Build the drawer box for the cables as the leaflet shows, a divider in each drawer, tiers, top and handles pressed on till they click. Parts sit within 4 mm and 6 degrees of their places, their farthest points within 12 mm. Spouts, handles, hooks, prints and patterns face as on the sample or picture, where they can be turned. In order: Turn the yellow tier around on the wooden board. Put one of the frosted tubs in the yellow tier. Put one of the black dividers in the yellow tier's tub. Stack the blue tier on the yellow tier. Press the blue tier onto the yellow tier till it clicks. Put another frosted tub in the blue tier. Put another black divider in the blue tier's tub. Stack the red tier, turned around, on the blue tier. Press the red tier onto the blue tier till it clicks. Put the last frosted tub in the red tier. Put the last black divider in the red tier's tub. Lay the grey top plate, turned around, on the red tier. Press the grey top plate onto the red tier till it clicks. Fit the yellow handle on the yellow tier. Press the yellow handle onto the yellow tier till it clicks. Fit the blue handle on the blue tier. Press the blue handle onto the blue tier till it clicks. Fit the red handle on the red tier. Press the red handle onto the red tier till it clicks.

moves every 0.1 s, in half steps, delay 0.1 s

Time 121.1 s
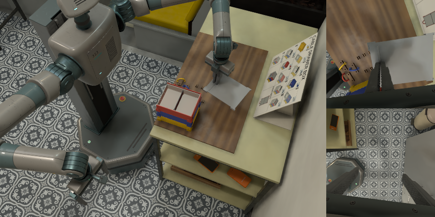C560 R422798332500600500448500415128e338722348 L551821468500600500574500433005e546748552

L484452512500550500500
L487458512500552500500
L489468509500552500500
L488478508500550500500
L490486505500550500500
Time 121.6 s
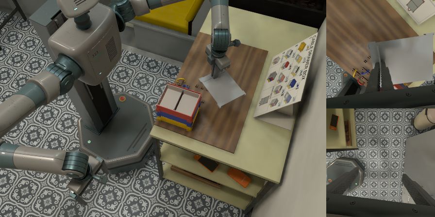C560 R422798332500600500448500415128e338722348 L548812470500600500545500411005e545744555

L489492504500550500500
L490494502500550500500
L490496499500550500500
L491496498499550502500e501500493
L491496495499550502500
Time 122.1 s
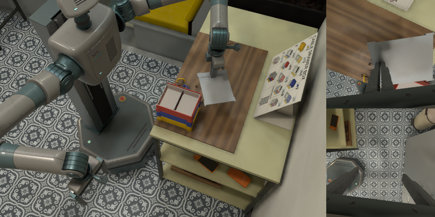C560 R422798332500600500448500415128e338722348 L547810470500600501510501401005e545745555

L492494493498550499500
L491494492498550499500
L491494489498552499500
L489496488500552500500
L489496485500552500500
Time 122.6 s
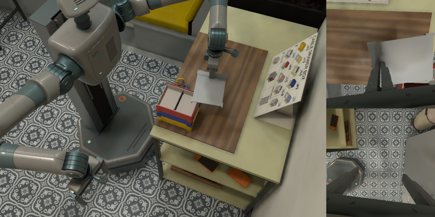C560 R422798332500600500448500415128e338722348 L545810468500600500474500403005e545745553

L489496482500550500500
L487494481500550500500
L487496481499550502500
L487496478499550502500
L486496477499550502500e501496472
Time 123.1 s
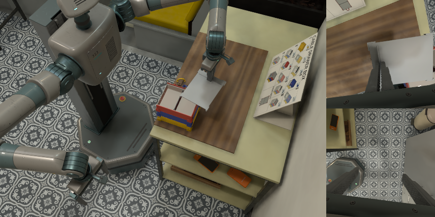C560 R422798332500600500448500415128e338722348 L543809463500600500441500419005e546746549

L483494474498550499500e501496469
L481494473498550499500
L480496472498552499500
L478496470500552500500
L477496469500550500500
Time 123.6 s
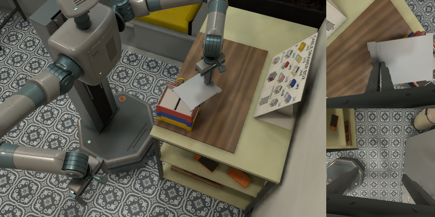C560 R422798332500600500448500415128e338722348 L539809457501600500416500446005e546745543

L475494468500550500500
L472494468499550502500
L471494466499550502500
L470496468499550502500
L467496468500550500500
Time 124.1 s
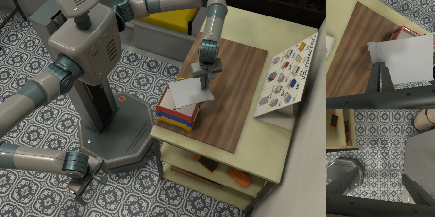C560 R422798332500600500448500415128e338722348 L534808450500600500402500479005e546746535

L465496467500552500500
L462494467500552500500
L461494466499550502500e494498455
L458496466499550502500e493494457
L458504469499548502500e495502461
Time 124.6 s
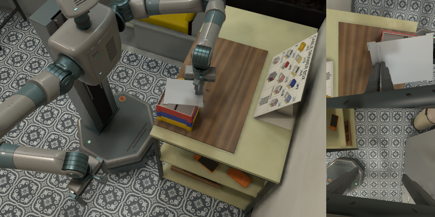C560 R422798332500600500448500415128e338722348 L527807443500600500401500515005e545746527

L460512473498542499500
L473524482498530499500
L484530491
L494524498499508502500
hold
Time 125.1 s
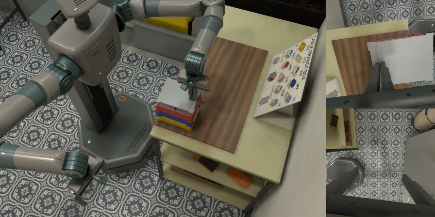C560 R422798332500600500448500415128e338721348 L521811438501600500408501538005e544748520

hold
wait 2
L499502502
L497508500
L496514499501498498500
L497516497
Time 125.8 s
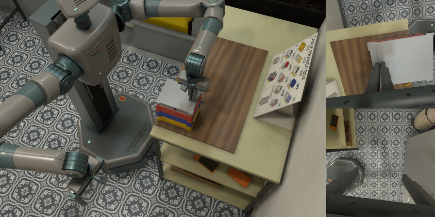C560 R422798332500600500448500415128e338722348 L521813438500600499408500539005e545749520

L497516497
L497516500
L497514503
L499512504
L500510503
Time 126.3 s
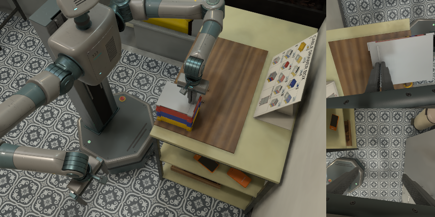C560 R422798332500600500448500415128e338722348 L520817437501600500408501538005e545751519

hold
L499504502
hold
L499500502500500500500
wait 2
L499500504500500500513
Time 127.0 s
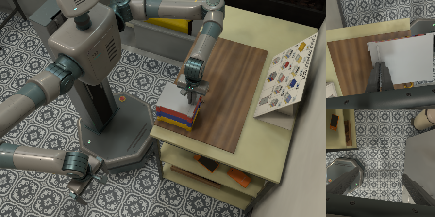C560 R422798332500600500448500415128e338722348 L520818437500600500408500539005e545752518

hold
hold
hold
L500498503
L500486503
L496474505
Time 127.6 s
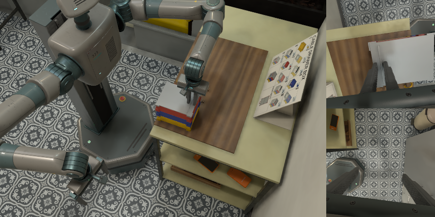C560 R422798332500600500448500415128e338722348 L520818437500600500408500539018e545752518

L471468515
L442474526500500500492
L420490536
L415506537500500500491
L437522530
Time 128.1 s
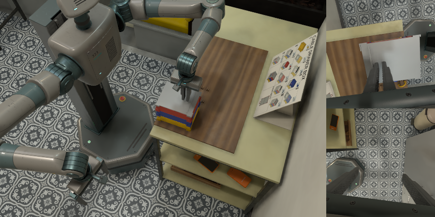C560 R422798332500600500448500415128e338722348 L510814441500600500408500538000e544749519

L464530517
L488532508
L496528505
L497524503
L499528504
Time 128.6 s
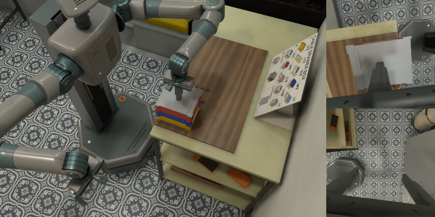C560 R422798332500600500448500415128e339721348 L505818443500600500408501538000e545752518

L499532504
L499536504
hold
hold
hold
R502494501 L499534504e501514498
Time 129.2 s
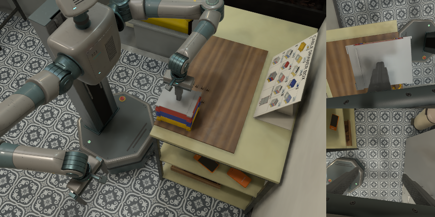C560 R422798332500600500448500415128e339721348 L505818443501600500408501538000e545752518

R502486501e502486501 L499526504e500504497
R502474501e502474501 L499514504e500494497
R502462501e502462501 L499496504e501482496
R500448503e502452501 L499476504e500468497
R499436504e502444501 L497452503e500452497
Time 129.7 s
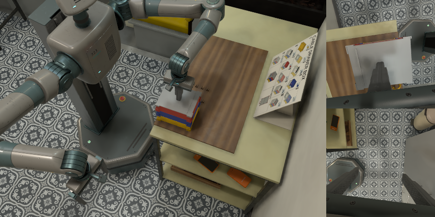C560 R422794332500600500448500415128e339718348 L505818443500600500408500538000e545750518

R498432506e503440500 L497436503e500442497
R496434505e504438498 L496432505e500440497
R499438504e506438500 L499436504e500440497
R500444503e507442498 L500442503e500446497
R500444503e506444500 L502444501e500446497
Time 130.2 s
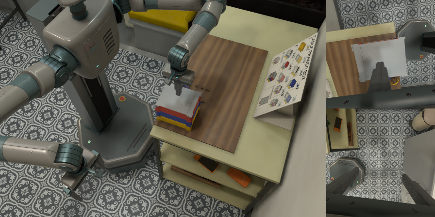C560 R422780332500600500448500415128e339704349 L505805443500600500408500539000e545736518

R499446504e504446498 L500448503e500450497
R497444503e504446498 L500446503e500448497
R497444503e504444498 L497444503e500448497
R497442503e506442500 L497442503e500448497
R500446503e507444498 L500446503e500450497
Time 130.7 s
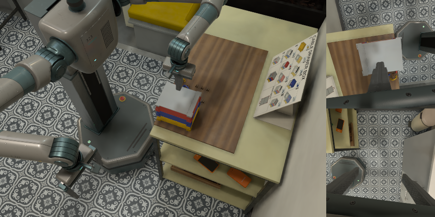C560 R422770332500600500448500415128e338695349 L505795443500600500408500538000e545728518

R500446503e507446498 L500448503e500450497
R500448503e505448497 L500448503e500450497
R499444504e504446498 L499446504e500448497
R499444504e504444498 L497446503e500448497
R499442504e506442500 L497444503e500448497
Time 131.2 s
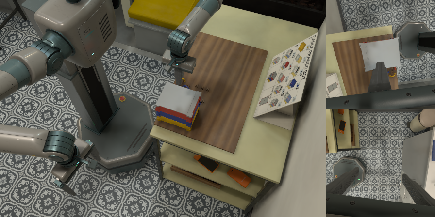C560 R422759332500600500448500415128e339684349 L505784443500600500408500538000e545717518

R499446504e506444500 L500446503e500450497
R497450503e505448497 L500450503e500452497
R497458503e505452494 L500458503e500456497
R497470503e504464495 L499472504
hold
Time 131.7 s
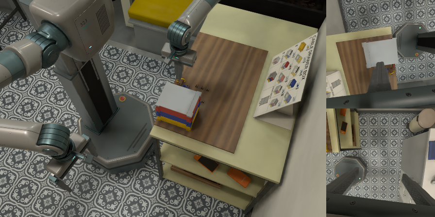C560 R422749332500600500448500415128e338674349 L505774443500600500408500538000e545706518

L499494504
hold
hold
B500498502
B499491509
B497479520
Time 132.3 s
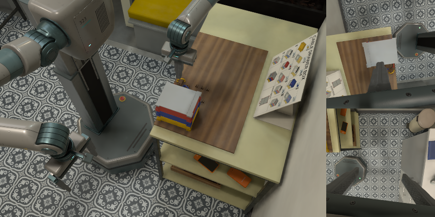C560 R422748332500600500448500415128e338671348 L505773443500600500408500538000e545704518

B495466533
B493455544
B493447552
R495500496 B493443556
B493442558
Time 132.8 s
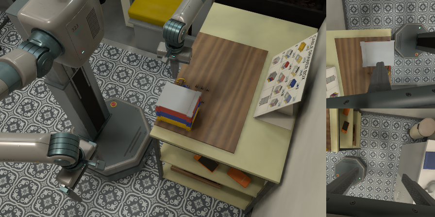C560 R431748323500600500459500409128e346671328 L500773444500600500404500526000e529704523

B493445555
B494451550
B495460541
B496471529
B498484516
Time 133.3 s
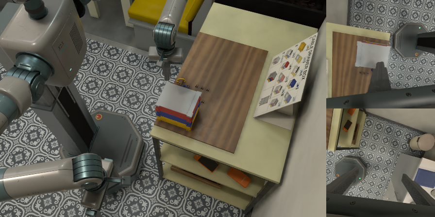C560 R449748309500600500478500402128e366671297 L492773441500600500400500507000e504704526

hold
hold
hold
hold
hold
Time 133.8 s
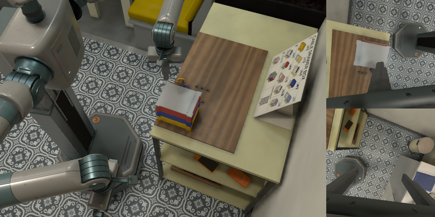C560 R451748309500600500480500402128e367671296 L492773442500600500400500505000e503704526

hold
hold
hold
hold
R498496506
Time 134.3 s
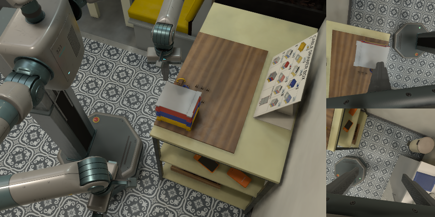C560 R451748308500600500480500402128e367671296 L491773441500600500400500505000e503704526

hold
hold
hold
L499504507502496501500
L502512515503492503500
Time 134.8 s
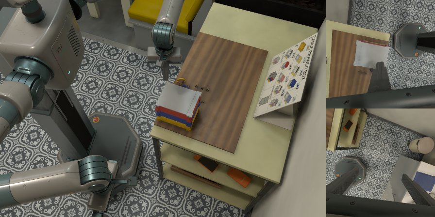C560 R451748308500600500480500402128e367671296 L491773441500600500400500505000e503704526

L507528528505482504500
L514542539508472507510
L517554547509464508507
L519562554512458511497
L519566557512456511500
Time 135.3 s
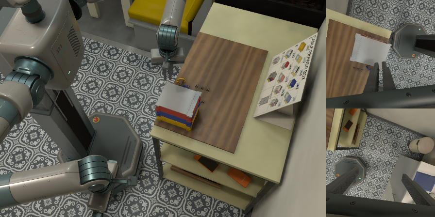C560 R451748309500600500480500402128e367671296 L494780447495600504401496488005e503709530

L521568558514456512504
L521566558512456511500
L519566557512456511500
L519566557512454511500
L519568557512454511503
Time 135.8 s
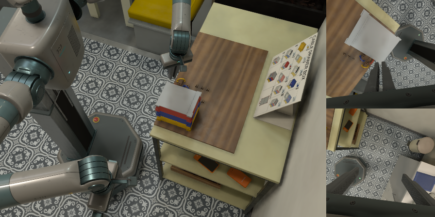C560 R451748309500600500480500402128e367671296 L498795459484598510410490457008e501718537

L519568557514454512500
L521568555512456511500
L521566555512456511500e490534523
L521566555512456511504
L521566555514456512500
